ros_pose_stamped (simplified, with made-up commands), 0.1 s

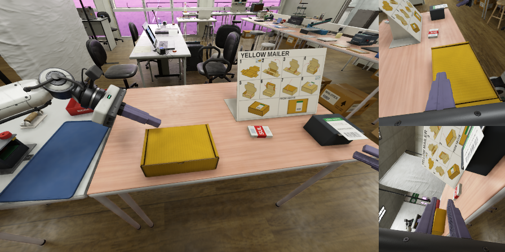R 383 -509 905, 72 70 -3, 6 -11 -99, 24. L 487 111 930, 8 -81 -58, -100 -10 0, 0. Base. Head 0 44. Camera 152 0 1240, 72 0 -70, 0 -100 0
right_pose: {position: {x: 0.3828, y: -0.5094, z: 0.9054}, orientation: {x: -0.677, y: 0.238, z: -0.309, w: 0.624}}
right_gripper: {position: 0.0245}
left_pose: {position: {x: 0.4874, y: 0.1111, z: 0.9298}, orientation: {x: 0.658, y: -0.596, z: 0.342, w: 0.308}}
left_gripper: {position: 0.0000}
base: {forward: 0.0000, left: 0.0000, turn_left: 0.000}
head: {pan: 0.002, tilt: 0.770}

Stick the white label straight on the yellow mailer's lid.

right_pose: {position: {x: 0.3869, y: -0.5537, z: 0.9027}, orientation: {x: -0.671, y: 0.311, z: -0.278, w: 0.613}}
left_pose: {position: {x: 0.4874, y: 0.1112, z: 0.9296}, orientation: {x: 0.658, y: -0.596, z: 0.343, w: 0.307}}
base: {forward: 0.0001, left: -0.0001, turn_left: 0.000}
